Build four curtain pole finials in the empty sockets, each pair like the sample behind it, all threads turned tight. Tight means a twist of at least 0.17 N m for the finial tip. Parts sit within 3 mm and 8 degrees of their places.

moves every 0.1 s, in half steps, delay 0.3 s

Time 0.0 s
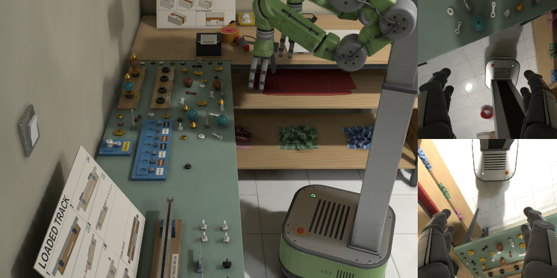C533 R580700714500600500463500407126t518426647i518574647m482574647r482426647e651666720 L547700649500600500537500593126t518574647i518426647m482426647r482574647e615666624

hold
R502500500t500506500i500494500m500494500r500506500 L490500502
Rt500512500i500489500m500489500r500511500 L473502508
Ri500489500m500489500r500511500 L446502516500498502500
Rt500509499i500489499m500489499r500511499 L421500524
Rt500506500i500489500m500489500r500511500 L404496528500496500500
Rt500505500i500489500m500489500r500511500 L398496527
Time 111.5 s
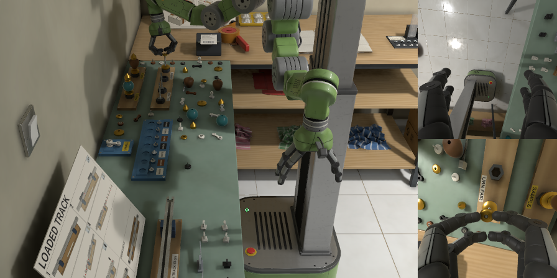C533 R451732766514598489402511481017t518483631i518515631m482508627r482491627e508675732 L566700511500600500400500493126t518574647i518426647m482426647r482574647e560664583

R502522500t500500501i500497499m500499500r500501500
R504510500t500499501i500501500m500502501r500498500
R504504502t500498501i500502500m500503501r500497500
Rt500497500i500502500m500504500r500497500
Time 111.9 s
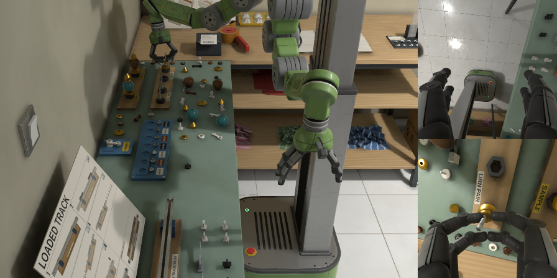C533 R450742766514598489402511481010t518487628i518513630m482506627r482492627e507675733 L566701511500600500400500493126t518574647i518426647m482426647r482574647e560664583

Rt500496500i500502499m500504500r500496500
Rt500492502i500506500m500509501r500493501
Rt500491502i500507500m500511502r500490502
Rt500492502m500510502r500491502
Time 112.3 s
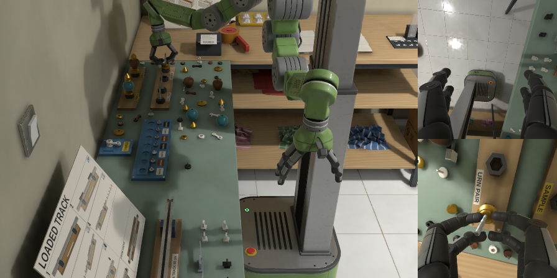C533 R451742766514598489402511481014t518485628i518515631m482509628r482490627e508676732 L566700511500600500400500493126t518574647i518426647m482426647r482574647e560664583

Rt500498501r500494503
Rm500504501r500496502
Rt500502500m500502501
R502496500
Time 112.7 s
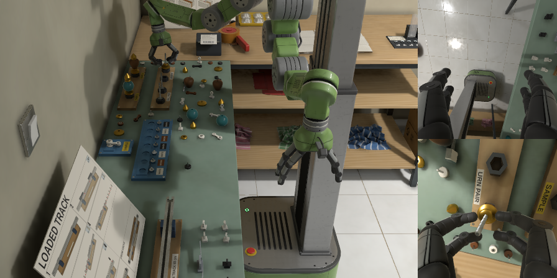C533 R451742766514598489402511481030t518476630i518521630m482520629r482480629e508676732 L566700511500600500400500493126t518574647i518426647m482426647r482574647e560664583

R502486500506500508500
R502476498512500514500
R504470496516500518500
R504470498514500518500
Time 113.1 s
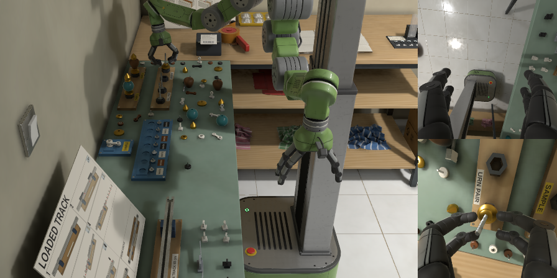C533 R451741766512599491402510481029t518477630i518522630m482522630r482478630e509677732 L566700511500600500400500493126t518574647i518426647m482426647r482574647e560664583

R504482500508500512500
R502494500
hold
hold
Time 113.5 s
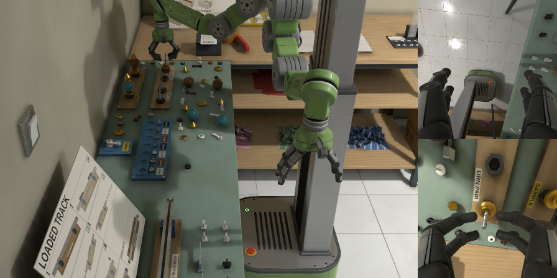C533 R451736766500600500402500482029t518477630i518522630m482522630r482478630e516683727 L566700511500600500400500493126t518574647i518426647m482426647r482574647e560664583

hold
R504478498t500498500i500503500m500503500r500497500
R506458496t500493500i500508500m500508500r500492500
R516446482
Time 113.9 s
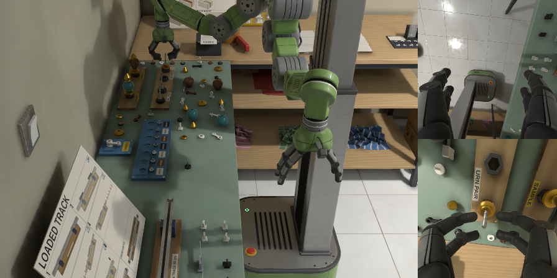C533 R450736766500600500402500482029t518477630i518522630m482522630r482478630e516683727 L566700511500600500400500493126t518574647i518426647m482426647r482574647e560664583

R530450464
R549468440
R563490421
R571512411
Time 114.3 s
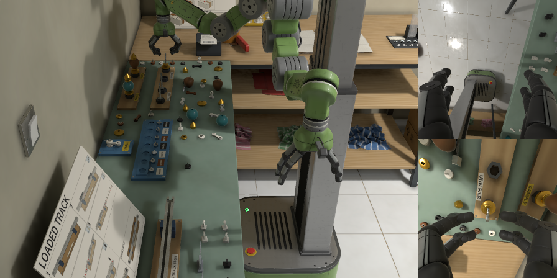C533 R454727762499600500402499482042t518471630i518529631m482529630r482471630e518684725 L566700511500600500400500493126t518574647i518426647m482426647r482574647e560664583

R573524411
R571532415
R565534421
R551528436
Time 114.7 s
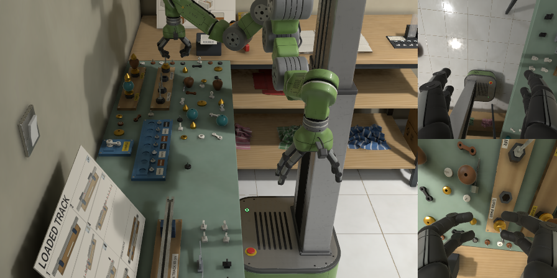C533 R467728745499600500402499482044t518470630i518530631m482530630r482470630e533691714 L566700511500600500400500493126t518574647i518426647m482426647r482574647e560664583

R536520458
R518510480
R506506494
R502502500
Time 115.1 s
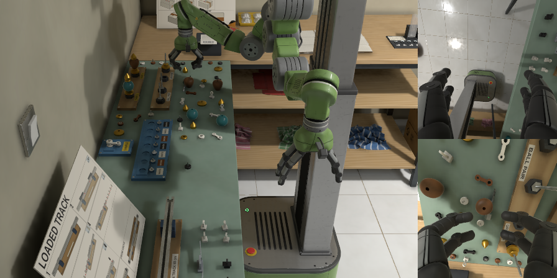C533 R478733732499600500402499482044t518470630i518530631m482530630r482470630e546696706 L566701511500600500400500493126t518574647i518426647m482426647r482574647e560664583

hold
R502502500
R502516500
R500532500
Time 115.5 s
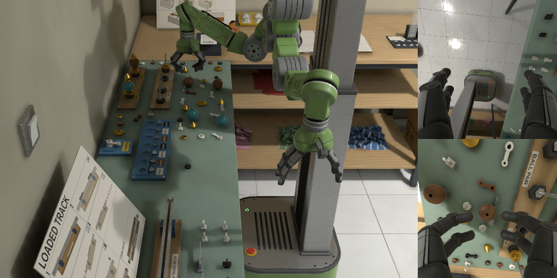C533 R478734731500600500402500482044t518470630i518530631m482530630r482470630e547696706 L566700511500600500400500493126t518574647i518426647m482426647r482574647e560664583

R500546500
R502554500
R502546502
R502530502
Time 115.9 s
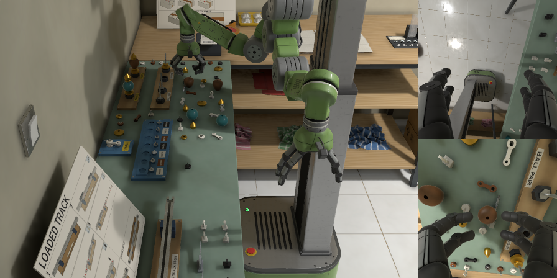C533 R478740731500600500402500482044t518470630i518530631m482530630r482470630e548697705 L566701511500600500400500493126t518574647i518426647m482426647r482574647e560664583

R502514500
hold
hold
Rt500504500i500497500m500497500r500503500
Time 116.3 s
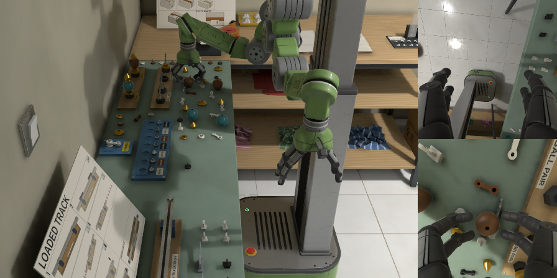C533 R478747731500600500402500482044t518470630i518530631m482530630r482470630e549698705 L566700511500600500400500493126t518574647i518426647m482426647r482574647e560664583

Rt500510500i500492500m500492500r500508500
Rt500513500i500488500m500488500r500512500
Ri500488500m500488500r500512500
Rt500506500i500495500m500495500r500505500
Rt500493500i500500499m500498499r500501500
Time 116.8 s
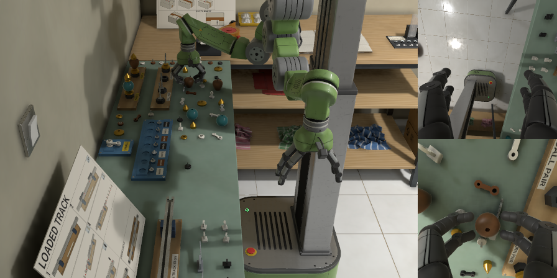C533 R479747731500600500402500482033t518476630i518526631m482526630r482474630e549698705 L566700511500600500400500493126t518574647i518426647m482426647r482574647e560664583

Rt500495498i500496497m500495497r500504497
Rt500498498i500493496m500492496r500507496
Rt500502498i500492497m500492497r500508496
Rt500503499i500492497m500493497r500509496
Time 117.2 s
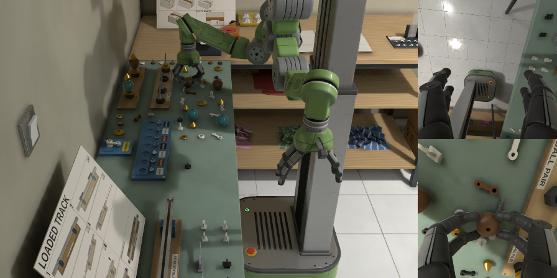C533 R479747731500600500402500482025t518479631i518520631m482522631r482479631e549698705 L566701511500600500400500493126t518574647i518426647m482426647r482574647e560664583

Rt500501499i500495498m500496498r500506497
Rt500501500
hold
R500498502
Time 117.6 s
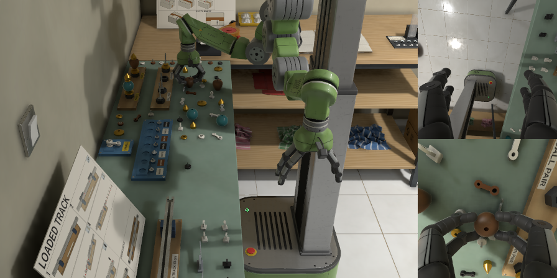C533 R479747731500600500402500482026t518477629i518519630m482519630r482479631e549698705 L566700511500600500400500493126t518574647i518426647m482426647r482574647e560664583

R500484502
R498468504
R492450514m500497499
R480438528
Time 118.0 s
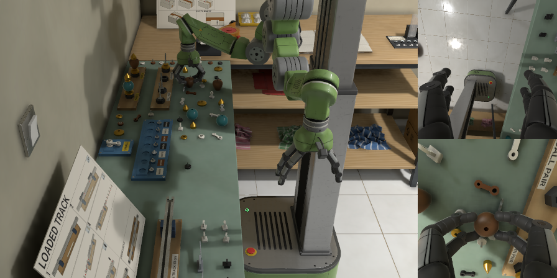C533 R478747731500600500402500482026t518477630i518519630m482519630r482479631e549698705 L566700511500600500400500493126t518574647i518426647m482426647r482574647e560664583

R464436546t500501499m500496498r500507497
R453442560m500497499
R447446570r500506498
R445448571
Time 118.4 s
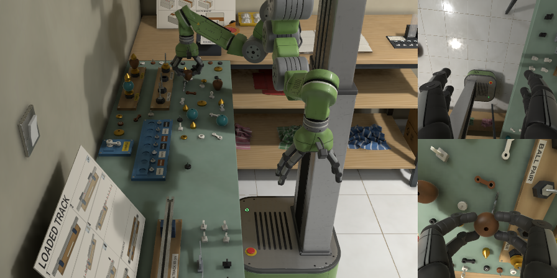C533 R475736735500600500402500482026t518477630i518519630m482519630r482479630e542695708 L566701511500600500400500493126t518574647i518426647m482426647r482574647e560664583

R445448571
R447450570i500494497m500496498r500507497
R449460568t500502499m500495498r500508497
R451470564t500503499i500493496m500494497r500509496
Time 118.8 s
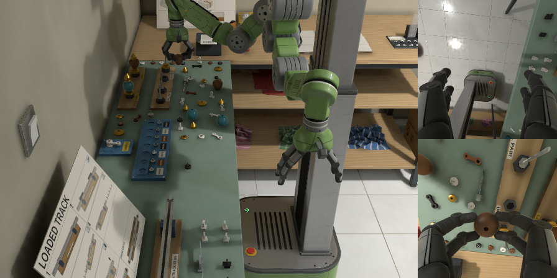C533 R464725749500600499402500482026t518477629i518519630m482519630r482479631e527687718 L566700511500600500400500493126t518574647i518426647m482426647r482574647e560664583

R462482552i500493497
R476490536502500502500
R490494518
hold
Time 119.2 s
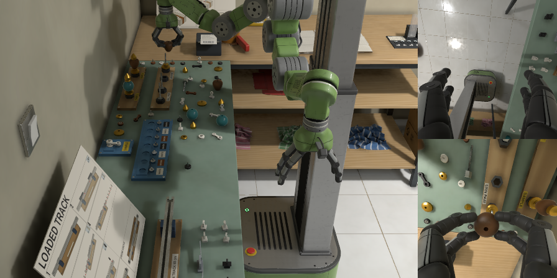C533 R453717763501600499402500482026t518477629i518519630m482519630r482479631e515679727 L566700511500600500400500493126t518574647i518426647m482426647r482574647e560664583

hold
hold
hold
hold
